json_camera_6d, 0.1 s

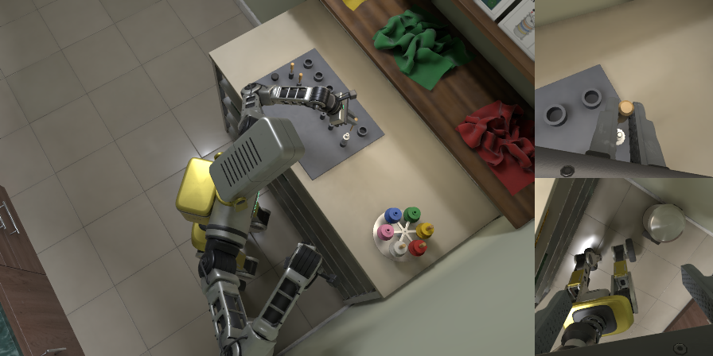R 86 258 1174, -1 32 95, -24 92 -32, 110. L 327 -218 1609, 70 30 65, -11 94 -32, 12. Base. Camera 1666, 1 -32 -95
{"right": {"position": [0.086, 0.258, 1.174], "rotation": [0.972, 0.225, -0.068, -0.235, 0.919, -0.317], "gripper": 0.110}, "left": {"position": [0.327, -0.218, 1.609], "rotation": [0.706, -0.152, -0.691, -0.107, 0.942, -0.317], "gripper": 0.012}, "base": [0.000, 0.000, 0.000]}

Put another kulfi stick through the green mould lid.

{"right": {"position": [0.086, 0.258, 1.174], "rotation": [0.972, 0.225, -0.067, -0.235, 0.919, -0.317], "gripper": 0.110}, "left": {"position": [0.361, -0.177, 1.588], "rotation": [0.697, -0.113, -0.709, -0.176, 0.930, -0.321], "gripper": 0.000}, "base": [0.000, 0.000, 0.000]}
